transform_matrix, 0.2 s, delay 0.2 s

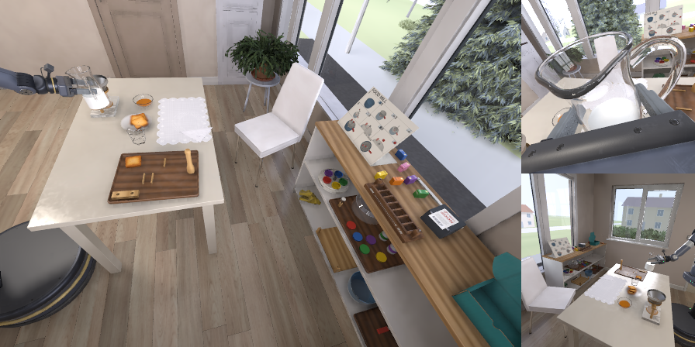R 689 96 328, 96 -9 -26, -8 -99 6, 90. Base. Camera 591 -1137 942, 49 45 -74, 76 -64 11
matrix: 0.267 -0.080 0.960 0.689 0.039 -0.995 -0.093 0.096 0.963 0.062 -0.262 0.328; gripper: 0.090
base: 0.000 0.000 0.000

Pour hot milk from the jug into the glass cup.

matrix: 0.286 -0.065 0.956 0.727 0.031 -0.997 -0.077 0.167 0.958 0.051 -0.283 0.324; gripper: 0.072
